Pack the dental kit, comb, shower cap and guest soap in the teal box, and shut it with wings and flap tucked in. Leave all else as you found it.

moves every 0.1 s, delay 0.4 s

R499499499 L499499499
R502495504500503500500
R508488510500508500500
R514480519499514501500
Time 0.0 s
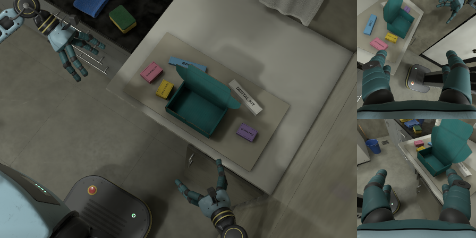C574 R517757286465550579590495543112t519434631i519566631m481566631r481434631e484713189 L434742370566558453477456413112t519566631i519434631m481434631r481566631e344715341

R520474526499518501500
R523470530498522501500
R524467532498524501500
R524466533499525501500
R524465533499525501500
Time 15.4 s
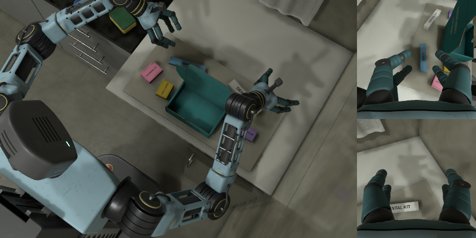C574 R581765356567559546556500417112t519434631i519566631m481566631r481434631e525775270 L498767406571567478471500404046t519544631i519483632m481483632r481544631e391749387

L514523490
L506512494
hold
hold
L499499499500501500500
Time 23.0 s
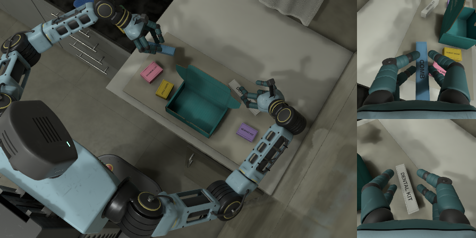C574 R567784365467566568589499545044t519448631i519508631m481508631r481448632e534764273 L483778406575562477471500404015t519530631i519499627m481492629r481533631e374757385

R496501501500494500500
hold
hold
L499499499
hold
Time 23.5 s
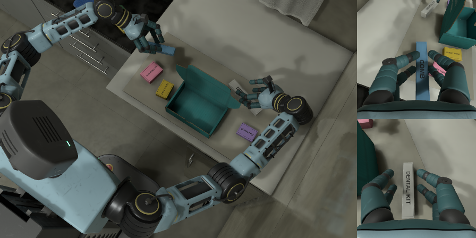C574 R564787367453567558577500563044t519448631i519508631m481508631r481448632e534757283 L483778406575562477471500404015t519530631i519499627m481492629r481533631e374757385

R499501499
R498508500
R496517502
R496521502
R496521502
R498514500
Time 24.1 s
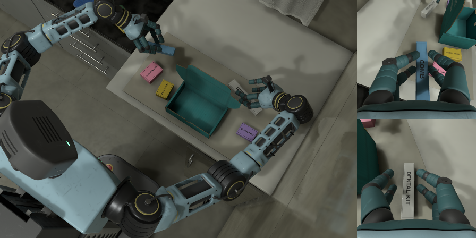C574 R564787367452567557577500564044t519448631i519508631m481508631r481448632e534757283 L483778406575562477471500404015t519530631i519499627m481492629r481533631e374757385

hold
hold
hold
hold
Rt500505500i500496498m500496498r500503500
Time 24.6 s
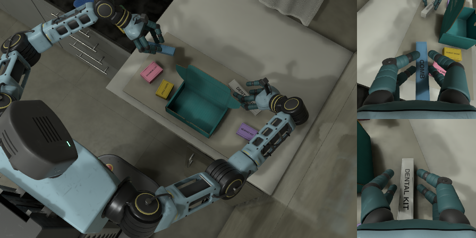C574 R563794368452567557577500564044t519448631i519508631m481508631r481448632e533758284 L483778406575562477471500404015t519530631i519499627m481492629r481533631e374757385

Rt500509501i500495498m500495498r500506501
Rt500509501i500495498m500495498r500506501
Rt500507500i500496498m500496498r500506501
Rr500504500
Rt500503499i500498498m500498498r500503500
Rt500502499i500498498m500498498
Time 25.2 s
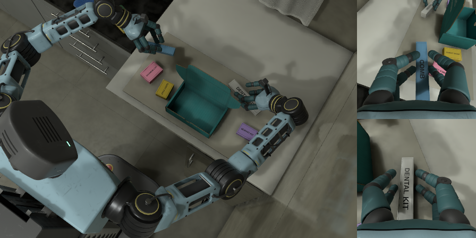C574 R563794368452567557577500564031t519457632i519504630m481504630r481453632e533758284 L483778406575562477471500404015t519530631i519499627m481492629r481533631e374757385

Rr500502500
Ri500498499m500498499
Ri500498498m500498498
Rm500497498
Rm500497498r500502500
Ri500498498m500496497
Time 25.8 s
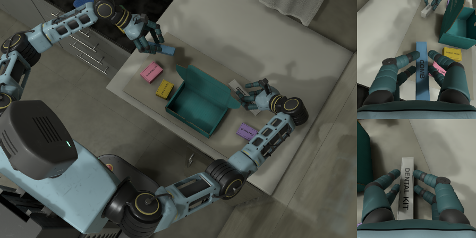C574 R563794368452567557577500564023t519461631i519501627m481501627r481456632e533758284 L483778406575562477471500404015t519530631i519499627m481492629r481533631e374757385

Rm500495497
R498498499
R498489499i500498498m500495497r500503500
R498479498
R499467498500503500500
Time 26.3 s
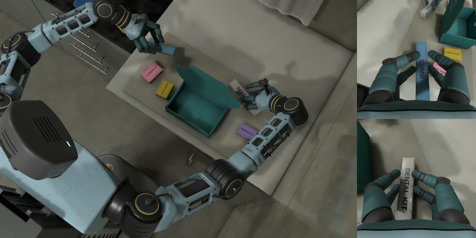C574 R563794368452567557577500564020t519461631i519498624m481499625r481456632e533758284 L483778406575562477471500404015t519530631i519499627m481492629r481533631e374757385

R499458498501507500500
R499451498501513500500
R498447498502518501500e505505478
R499443498502521501500
R498442498503523501500
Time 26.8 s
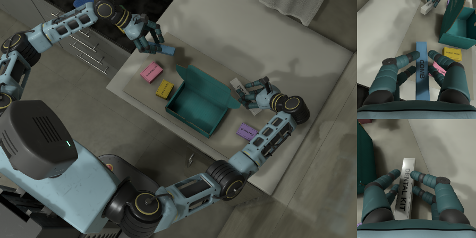C574 R563788368453567558578500563019t519461631i519496623m481497624r481455632e534758282 L483778406575562477471500404015t519530631i519499627m481492629r481533631e374757385

R498442498503523501500
R498442499503524501500
R499442499503524501500
R499442499503524501500
R499443499503523501500
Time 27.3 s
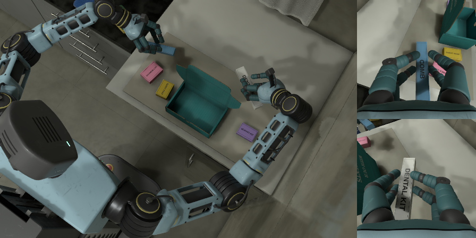C574 R564765367472565570592499538019t519461631i519496622m481497624r481455632e536760274 L483778406575562477471500404015t519530631i519499627m481492629r481533631e374757385

R499445499503523501500
R498452499502519501500
R498462499502515501500
R499475499501510501500
hold
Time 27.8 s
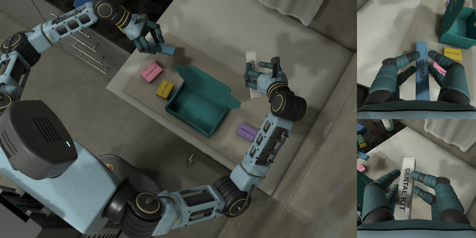C574 R564745368493563577599499510019t519461631i519496622m481497624r481455632e538756272 L483778406575562477471500404015t519530631i519499627m481492629r481533631e374757385

hold
hold
hold
hold
B496501497
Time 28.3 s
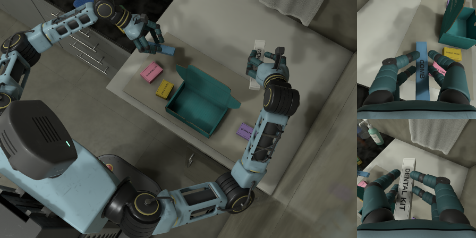C574 R565733368505562579600500493019t519461631i519496622m481497624r481455632e539753274 L483778406575562477471500404015t519530631i519499627m481492629r481533631e374757385

B484503487
B468507475
R495496494501500499500 B455510466
B451510463
B456509466
B468507475
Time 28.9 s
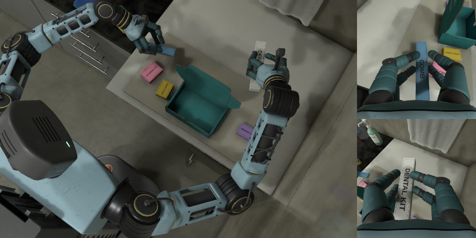C574 R565734362507562578600501490019t519461631i519496622m481497624r481455632e534753265 L484779403574562475468499405015t519530631i519499627m481492629r481533631e373757382

B484504488
hold
hold
hold
hold
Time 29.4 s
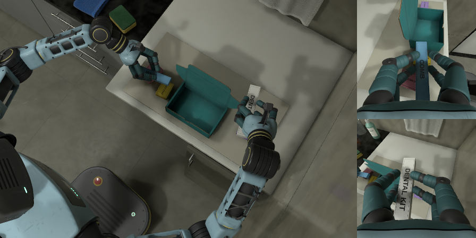C574 R555732327517561577598500479019t519461631i519496622m481497624r481455632e518753240 L480778377571562467458500409015t519530631i519499627m481492629r481533631e370757372

hold
hold
hold
hold
hold
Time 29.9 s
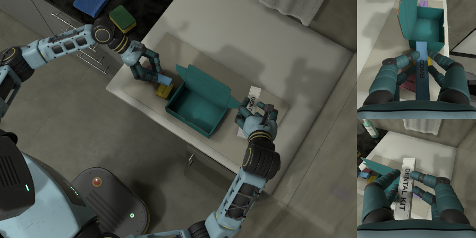C574 R556733329517561577598500479019t519461631i519496622m481497624r481455632e518753240 L481778379571562467458500409015t519530631i519499627m481492629r481533631e369757373

hold
R489506503500494500500
R480514507499488500500
R471522512499481500500
R465525514499477499500
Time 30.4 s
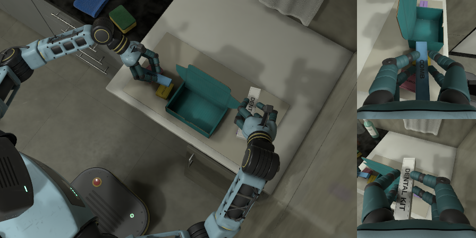C574 R556733329517561577598500479019t519461631i519496622m481497624r481455632e518753240 L481778379571562467458500409015t519530631i519499627m481492629r481533631e369757373

R461528515499475499500
R460529516499474499500
R459530516498474500500
R460529517498473500500
R460529517498473500500
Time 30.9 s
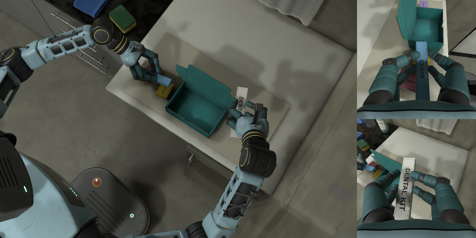C574 R547740333502562578600499498019t519461631i519496622m481497624r481455632e516757241 L481778378571562467458500409015t519530631i519499627m481492629r481533631e369757373

R460529517499473499500
R460529516499473499500
R460530517499473500500
R463531517499474500500
R468534517498474500500
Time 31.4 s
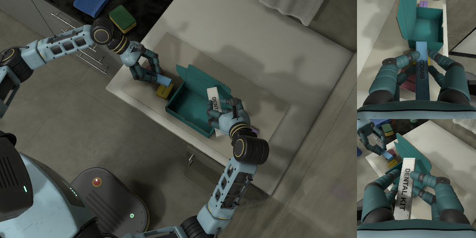C574 R531752339475564573594499533019t519461631i519496622m481497624r481455632e513761246 L481778378571562467458500409015t519530631i519499627m481492629r481533631e369757373

R477537517498474499500
R486539517498474499500
R495537515499477499500
R500532512499481499500
R501521507499487499500
